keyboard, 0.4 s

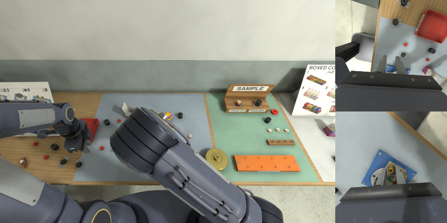R -77 727 320, 0 100 0, -80 0 -61, 25. L -326 605 287, 0 100 0, -17 0 99, 24. Base. Head 0 52. Camera 1592, 0 79 61, 100 0 0

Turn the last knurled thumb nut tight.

R> r2 q45
